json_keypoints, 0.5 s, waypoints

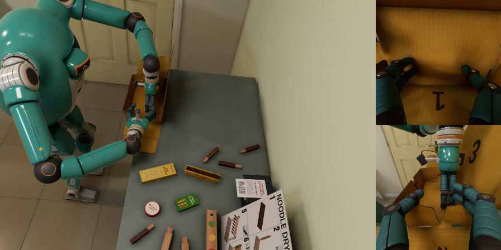R 425 -102 937, 4 99 -15, 100 -3 7, 56, tips 0 -38 147, 12 34 146, -12 38 146. L 456 -10 868, 1 0 -100, 5 100 0, 93, tips 0 55 145, 12 -59 146, -12 -51 146. Base. Camera 556 -1010 1956, 5 63 -77, 99 3 10
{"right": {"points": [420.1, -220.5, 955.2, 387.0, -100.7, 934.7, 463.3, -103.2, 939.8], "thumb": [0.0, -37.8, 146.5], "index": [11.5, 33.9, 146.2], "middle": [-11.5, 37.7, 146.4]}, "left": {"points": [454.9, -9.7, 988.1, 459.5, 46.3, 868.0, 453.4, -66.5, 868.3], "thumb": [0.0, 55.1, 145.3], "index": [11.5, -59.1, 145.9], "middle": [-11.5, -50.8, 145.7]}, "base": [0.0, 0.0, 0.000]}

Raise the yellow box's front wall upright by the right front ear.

{"right": {"points": [423.0, -219.7, 949.2, 383.6, -99.4, 927.8, 475.1, -103.2, 934.7], "thumb": [0.0, -45.2, 145.9], "index": [11.5, 44.9, 147.3], "middle": [-11.5, 44.7, 147.3]}, "left": {"points": [456.0, -7.3, 971.7, 458.6, 42.3, 852.0, 454.2, -55.5, 851.4], "thumb": [0.0, 50.8, 146.0], "index": [11.5, -55.3, 146.8], "middle": [-11.5, -50.1, 146.7]}, "base": [0.0, 0.1, 0.000]}
